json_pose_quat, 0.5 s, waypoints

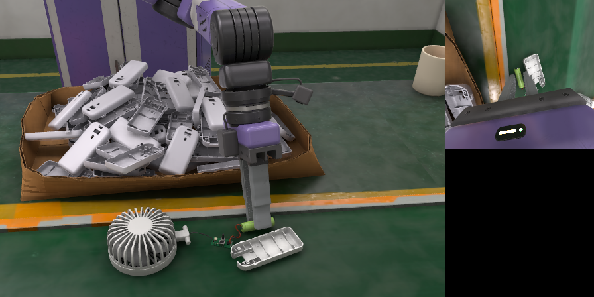R 546 509 20, 36 19 -91, 81 43 41, 22. Camera 1018 536 471, -81 -14 -57, -18 98 2
{"arm": {"position": [0.546, 0.509, 0.020], "rotation": [0.107, 0.504, 0.838, 0.178], "gripper": 0.022}}

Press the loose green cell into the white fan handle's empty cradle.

{"arm": {"position": [0.549, 0.510, 0.019], "rotation": [0.029, 0.515, 0.855, 0.050], "gripper": 0.017}}
